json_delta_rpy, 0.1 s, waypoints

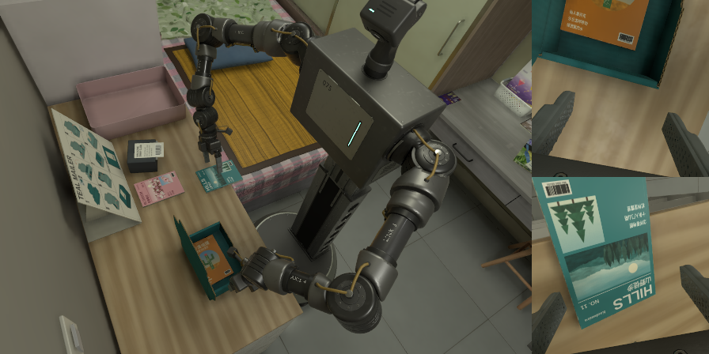R 323 -333 67, 9 46 -89, 0 89 46, 108. L 487 155 136, -1 -21 -98, -100 0 1, 84. Base. Camera 750 399 1227, -41 -40 -82, -82 56 14

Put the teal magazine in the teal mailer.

{"right": {"position": {"x": -45.4, "y": -21.4, "z": 4.3}, "rotation": {"roll": 20.0, "pitch": 10.6, "yaw": 8.4}}, "left": {"position": {"x": 0.0, "y": 0.1, "z": -0.1}}, "base": {"forward": 0.3, "left": 0.0, "turn_left": 0.0}}
